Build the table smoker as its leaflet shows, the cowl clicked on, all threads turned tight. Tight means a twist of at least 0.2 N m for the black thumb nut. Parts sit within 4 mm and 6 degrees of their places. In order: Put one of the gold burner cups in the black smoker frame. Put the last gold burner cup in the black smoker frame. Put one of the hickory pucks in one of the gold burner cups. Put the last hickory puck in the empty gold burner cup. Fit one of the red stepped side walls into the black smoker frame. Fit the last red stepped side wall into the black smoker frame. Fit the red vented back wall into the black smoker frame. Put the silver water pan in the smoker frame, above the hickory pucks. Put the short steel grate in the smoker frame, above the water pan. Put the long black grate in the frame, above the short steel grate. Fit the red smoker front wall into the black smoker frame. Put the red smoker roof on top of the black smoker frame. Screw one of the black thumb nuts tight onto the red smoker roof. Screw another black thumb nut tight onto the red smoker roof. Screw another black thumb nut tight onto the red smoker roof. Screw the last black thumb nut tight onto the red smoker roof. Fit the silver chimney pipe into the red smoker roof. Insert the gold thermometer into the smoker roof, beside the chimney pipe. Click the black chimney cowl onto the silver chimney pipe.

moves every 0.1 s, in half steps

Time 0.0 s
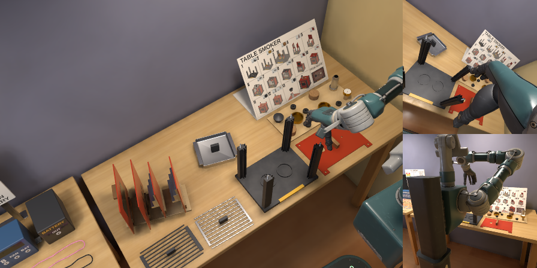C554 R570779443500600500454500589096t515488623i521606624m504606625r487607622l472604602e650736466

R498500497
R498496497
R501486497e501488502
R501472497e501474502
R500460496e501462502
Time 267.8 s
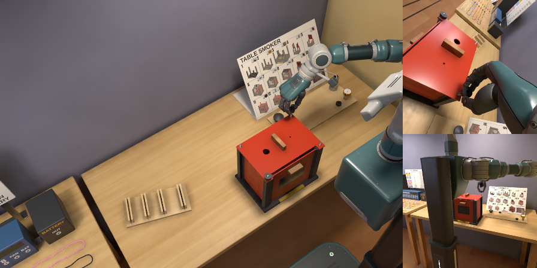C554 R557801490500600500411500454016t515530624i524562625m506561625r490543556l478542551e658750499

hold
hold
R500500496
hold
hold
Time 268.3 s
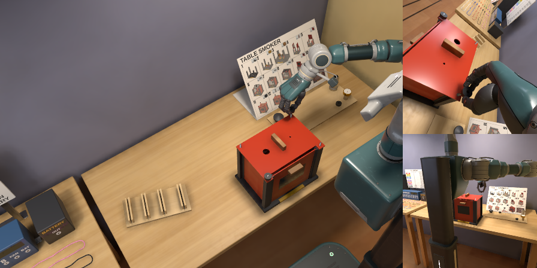C554 R557801490500600500411500454017t514530624i524562625m507561625r490543556l478542551e658750499

hold
Rt503522493m499490496l502497503
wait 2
Rl501498502
Rt502522492
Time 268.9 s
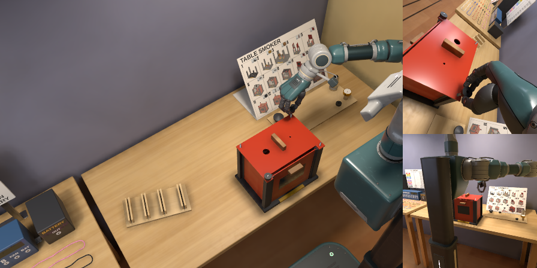C554 R558801490500600500411500454017t515530624i524562625m506561625r490543556l479538554e658750499

hold
hold
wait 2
R500502496
R500506496
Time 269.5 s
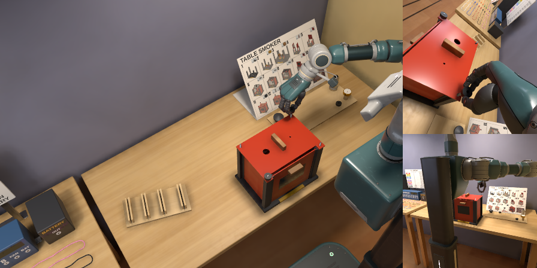C554 R558802489500600500411500454017t515530624i524562625m506561625r490543556l479538554e658750499

R501510494
R501510494
R501510494
R501510497
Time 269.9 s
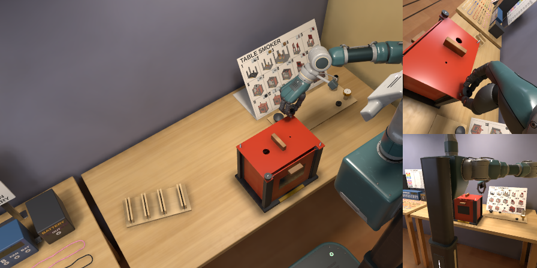C554 R558804489500600500411500454017t515530624i524562625m506561625r490543556l479538554e658751498

R499510498
R499510498
R498510497
R500510496
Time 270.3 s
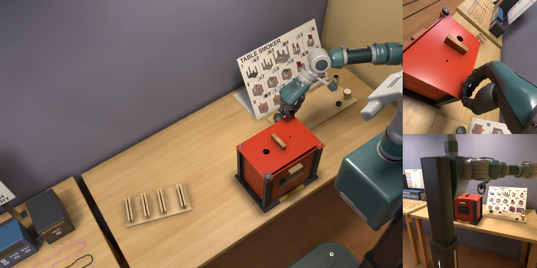C554 R558806489500600500411500454017t515530624i524562625m506561625r490543556l479538554e658753498

R500510496
R501508497
R499504498
hold
hold
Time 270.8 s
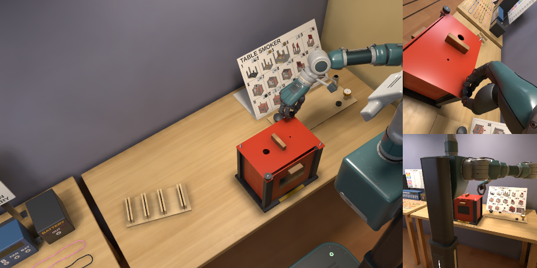C554 R558808489500600500411500454017t514530624i524562625m506561625r490543556l479538554e658753498

R501498497t501515495i498491497m500494497l500500501
R503498498t500503499i500498499m500498499l500500501
R504498500t500499500i500501500m500501500l501500500
R506498501t500498500i500501500m500501500l500500499
R508498509t500498500i500501500m500501500
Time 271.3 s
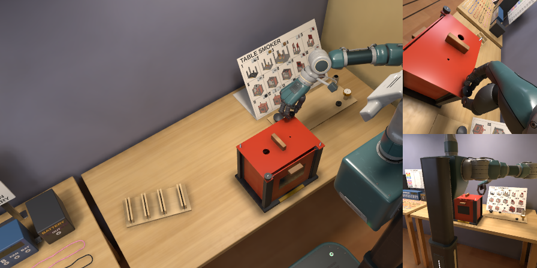C554 R558807490500600500411500454022t514529624i524566626m507565626r490543556l479537554e659753498

R506498517t500497500i500501499m500501499
R496500524502496499500i499500499m500501499l501500500
R485500521502492499500e480500506
R475500509500490500500i498494499e469498508
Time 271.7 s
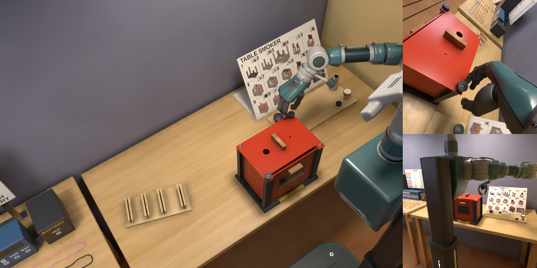C554 R557807494500600500413500450027t514526624i524570626m507566625r490543556l479537554e657754499

R474500488500490500500i499493499e471500507
R493500459500490500500i500498500m500501500r500499502l500500501e494500502
R517498442503492501500i500501500r500498504l500501503e517496496
R539498449503492501500r500497505l500500503
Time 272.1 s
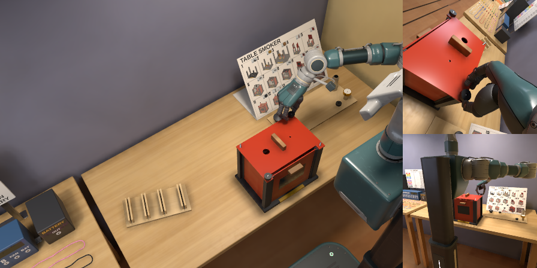C554 R557808487500600501417501445030t511522624i524567625m507567625r490542559l479538556e655753499

R542498466500490500500t504503500r500497504
R525498503500490500500t503503500r500499503l501500501
R501500535499490498500l500501502
R475500549499492498500r500500502l500501502
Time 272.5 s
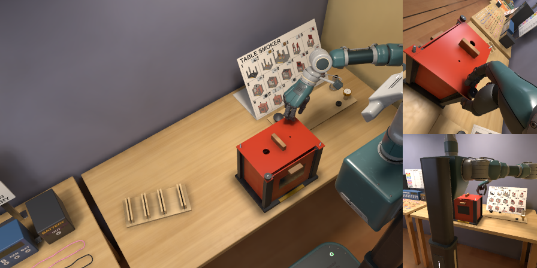C554 R561807488500600500421500439029t515526624i524568625m507572626r490540562l479538558e659754498

R456500550500492500500r500500502
R457502525500492500500m499494499r500500502
R470500493500492500500m499498500
R500498460502490499500m499500500r500500502e498492501
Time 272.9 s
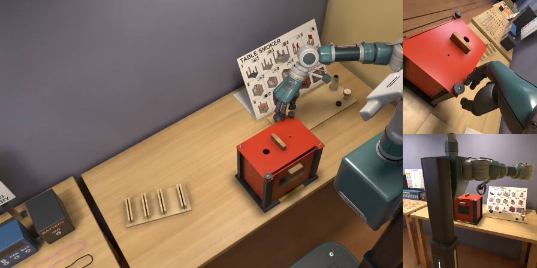C554 R554808492500600499425500434026t515526624i524568625m506567625r490540564l478538559e650755500

R528498444503490501500m500501500
R545498455501492502500l500501501
R547500473500492500500
R524500508500492500500
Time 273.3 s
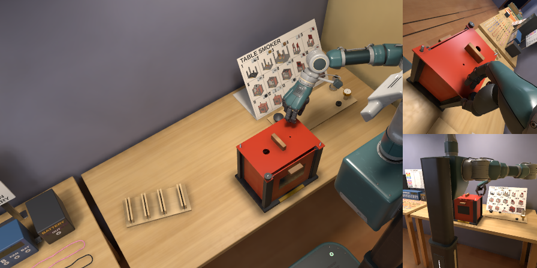C554 R563807485500600501429500429027t515526624i524568625m506568625r490540566l478539560e657754499

R496500535499490498500
R465500546499490498500
R448500540500492500500
R453502516500492500500m499493498e450500508
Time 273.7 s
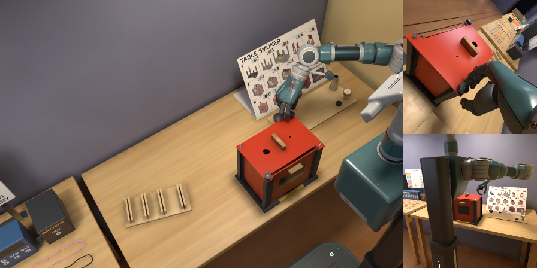C554 R556808493500600499434500425029t515526624i524570626m506569625r490540566l478539560e649756500

R474500488503492501500m500498499e472496504
R506498461503490501500e504496500
R536498449500490500500m500501500e533498496
R550498463500492500500
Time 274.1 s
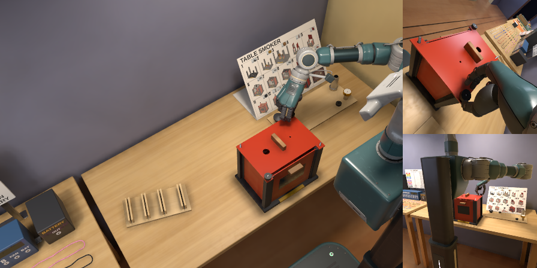C554 R558808486500600500440500420031t512522625i524568625m506568625r490540566l478539560e649755500

R550500482500492500500
R522500512500490500500
R491500534499490498500
R458500538499490498500
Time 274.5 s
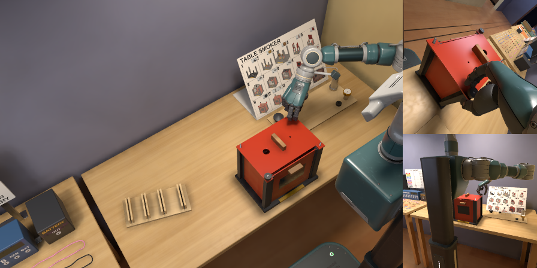C554 R561807489500600500445500416029t515526624i524568625m507573626r490540566l478539560e652755500

R441500530502492499500
R450500508502492499500m499493499
R473498484501492502500m500498500
R514498463501492502500e512494500
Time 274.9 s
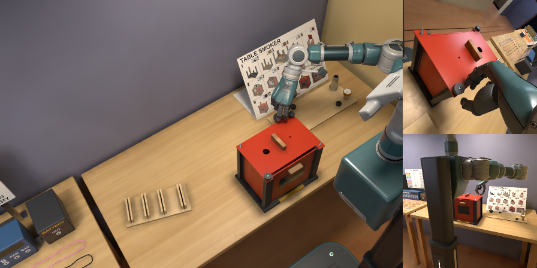C554 R553808490500600500451500413026t515526624i524568625m506567625r490540566l478539560e641756501

R544498458501492502500
R556498472500492500500
R550500489499490498500
R519500514500490500500
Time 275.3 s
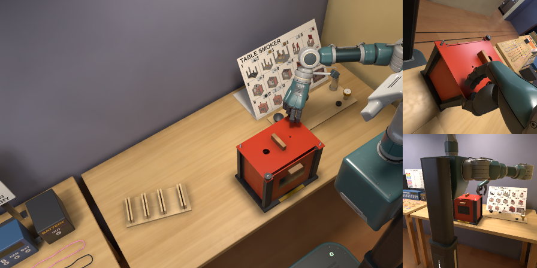C554 R564807486499600500457500410027t515526624i524568625m506567625r490540566l478539560e650755500

R483500532500490500500
R451500531499492498500
R437500521502492499500
R451502501502492499500m499494499e447498503
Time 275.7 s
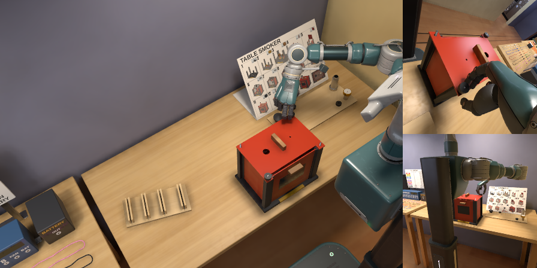C554 R554808492500600500463500407028t515526624i524570626m506568625r490540566l478539560e640757501

R478500481503492501500m500498500e475492502
R520498464501490502500m499500500
R550498463500490500500m500501500
R559498481500492500500
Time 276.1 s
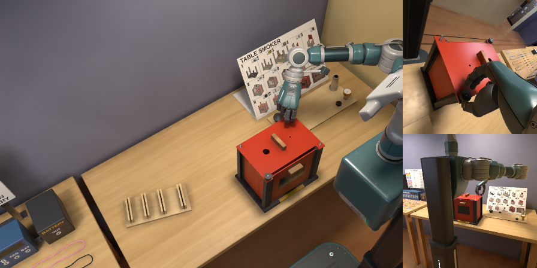C554 R559808487500600500469500405031t512522625i524568625m506568625r490540566l478539560e641756501

R549500499500492500500
R516500518500492500500
R479500530499490498500
R446500523501490497500
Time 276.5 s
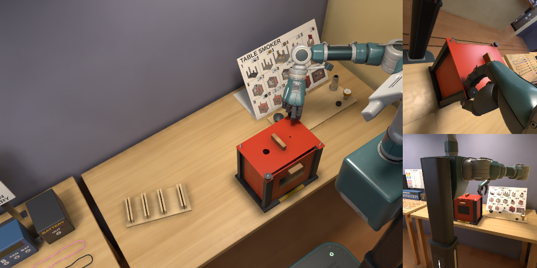C554 R561808490500600499476499403029t515526624i524568625m507573626r490540566l478539560e643756501

R433500510502492499500e430498502
R450500492503492501500m499494498e446492501
R476498477501492502500
R497498476500494500500m500499500
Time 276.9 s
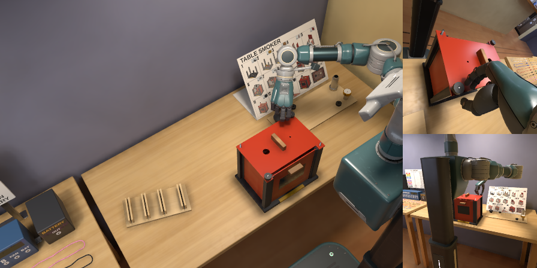C554 R552808489500600500482500402027t515526624i524568625m506567625r490540566l478539560e632756501

hold
hold
hold
R526500488500496500500
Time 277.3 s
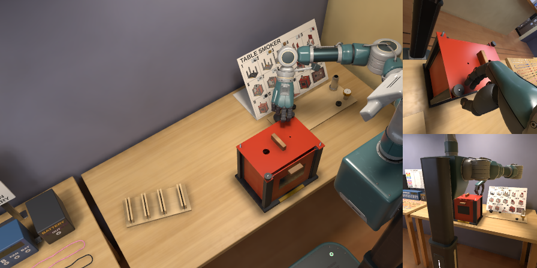C554 R553808488500600500482500402026t515526624i524568625m506567625r490540566l478539560e632756501

R555500482500492500500
R564498493500492500500
R552500507500492500500t504503500
R511498521500490500500
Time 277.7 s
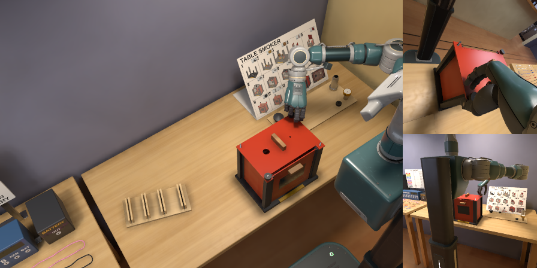C554 R564808488499600500488500401027t515526624i524568625m506567625r490540566l478539560e642756501

R471500525500490500500
R440500514500490500500e430494502
R433500500502492499500
R453500485502492499500
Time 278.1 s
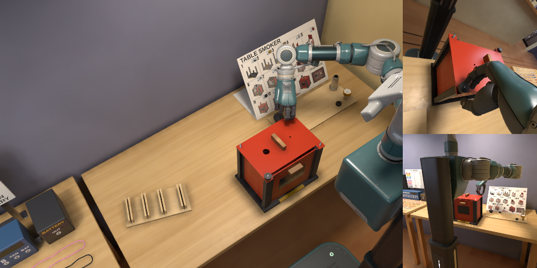C554 R554808490500600500496500400028t515526624i524571626m506568625r490540566l478539560e630756501

R486500474503492501500
R529498472501490502500
R559498481500490500500
R560498502500492500500
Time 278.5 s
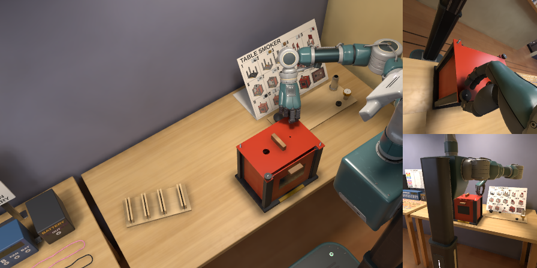C554 R560808487500600500502500400031t512522625i524568625m506568625r490540566l478539560e633756501

R546500516500492500500
R505500523500492500500
R468500520499490498500e457496499
R441500504499490498500e434496497
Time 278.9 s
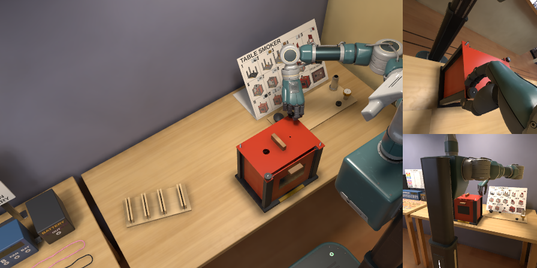C554 R560808491500600499509499400030t515526624i524568625m507573627r490540566l478539560e633756501

R433500488502492499500e430496495
R456502476503492501500
R489500471503492501500
R534498479501490502500
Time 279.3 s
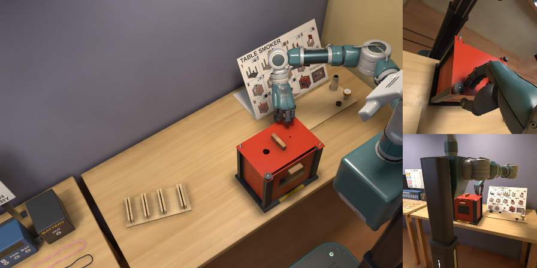C554 R553808487500600500516500401027t515526624i524568625m506568625r490540566l478539560e624756501

R560498493500490500500
R560498512500492500500
R541500524499492498500
R501500523500490500500
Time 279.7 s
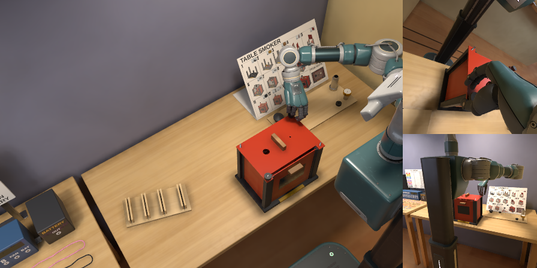C554 R564808491500600500522500402027t515526624i524568625m506568625r490540566l478539560e633756501

R465500515500490500500e451494498
R439500494500490500500e435494494
R436498477502492499500e435496491
R459500469502492499500
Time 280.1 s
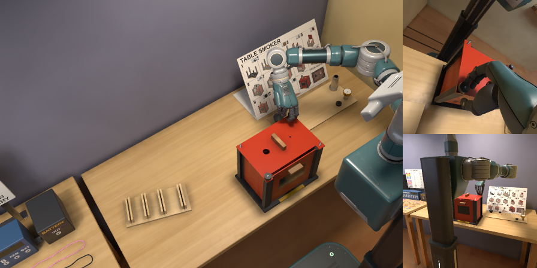C554 R553808489500600500529500404029t515526624i524571626m506568625r490540566l478539560e622755500

R492498469501492502500
R534498483501492502500
R560498502500492500500
R556500521500490500500
